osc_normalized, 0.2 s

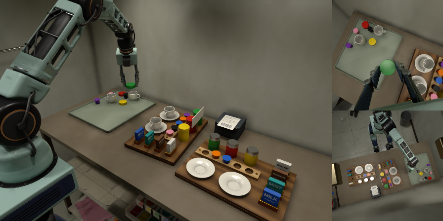R 654 226 995, 20 17 -96, 63 -77 0, 50. Base. Camera -110 -559 1424, 71 52 -49, 58 -81 -1

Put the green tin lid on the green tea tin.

[-0.011, -0.286, 0.000, 0.000, 0.000, 0.000, 0.37, 0.000, 0.000, 0.000]
